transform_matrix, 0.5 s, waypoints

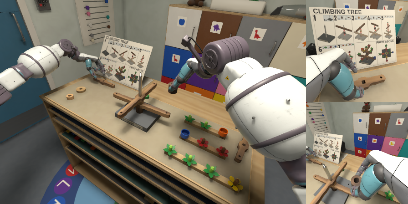R 804 -100 268, -6 52 -85, 99 10 -1, 19, tips 22 30 153, 23 83 154, 9 55 79. L 973 489 73, -3 -53 -85, -100 4 1, 32, tips 21 -22 153, 22 -95 155, 9 -54 92. Base. Camera 277 -255 572, 73 34 -59, 46 -88 7
right matrix: -0.079 0.995 -0.063 0.804 0.848 0.100 0.520 -0.100 0.524 -0.013 -0.852 0.268; gripper: 0.019; thumb: 0.022 0.030 0.153; index: 0.023 0.083 0.154; middle: 0.009 0.055 0.079
left matrix: -0.035 -0.999 -0.029 0.973 -0.847 0.045 -0.530 0.489 0.531 0.006 -0.847 0.073; gripper: 0.032; thumb: 0.021 -0.022 0.153; index: 0.022 -0.095 0.155; middle: 0.009 -0.054 0.092
base: 0.000 0.000 0.000

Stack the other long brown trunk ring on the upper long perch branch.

right matrix: -0.100 0.993 -0.067 0.826 0.842 0.120 0.526 0.046 0.530 -0.003 -0.848 0.327; gripper: 0.004; thumb: 0.022 0.038 0.151; index: 0.024 0.074 0.153; middle: 0.009 0.056 0.079
left matrix: -0.036 -0.999 -0.028 0.974 -0.846 0.045 -0.531 0.489 0.531 0.004 -0.847 0.074; index: 0.022 -0.094 0.155; middle: 0.009 -0.054 0.093
